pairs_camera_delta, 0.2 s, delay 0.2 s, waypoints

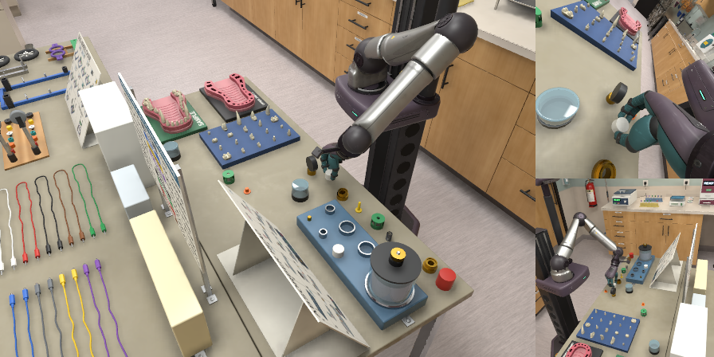R 199 -19 1311, 5 74 67, -29 -63 72, 23, tips 16 27 124, 24 65 126, 6 63 125, -10 41 57, -21 41 52. Base. Camera 923, -5 -74 -67

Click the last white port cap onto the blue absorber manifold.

position x=-3 y=-7 z=-20 rotation rx=+0.1 ry=-0.5 rz=-0.6 grip=-15 thumb thumb_x=+1 thumb_y=+12 thumb_z=-3 index index_x=-1 index_y=-6 index_z=-2 middle middle_x=+0 middle_y=-6 middle_z=-2 ring ring_x=+0 ring_y=+2 ring_z=-1 little little_x=+0 little_y=+0 little_z=+1 | base forward=+0 left=+0 turn_left=+0.0
